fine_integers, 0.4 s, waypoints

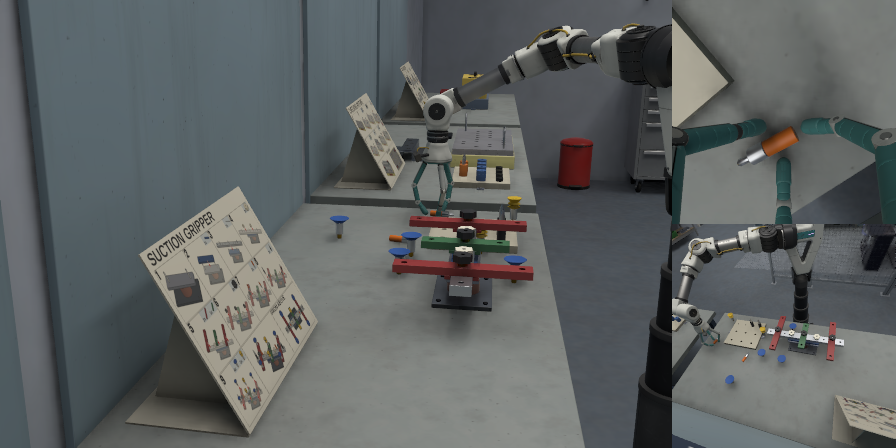R 295 -717 14, 0 0 -100, -7 -100 0, 40, tips 0 -27 199, 22 13 200, -23 13 199. Base. Camera 1136 1337 603, -25 -93 -27, -97 26 0
29467,-71650,1425,-31376,1097,-38,3957,0,-2654,19926,2230,1282,19958,-2292,1289,19918,0,0,0

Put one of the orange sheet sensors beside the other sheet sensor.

29484,-71545,1522,-31375,1096,-41,3753,0,-2354,20026,2256,1309,19966,-1992,1089,20018,-4,-4,-1
